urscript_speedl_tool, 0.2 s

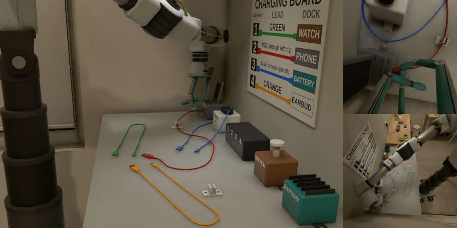R 107 352 1245, 1 99 -10, -99 2 13, 40, tips 0 63 146, 10 1 170, -1 7 169. Base. Camera 362, 0 27 96, 100 0 0

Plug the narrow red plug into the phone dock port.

speedl(in_tool([-0.010, -0.005, 0.006, -0.21, 0.15, 0.87]), a=5)
rq_move(194)
set_thumb([0.000, 0.000, 0.000])
set_index([0.000, 0.000, 0.000])
set_middle([0.000, 0.000, 0.000])
set_base([0.000, 0.000, 0.00])
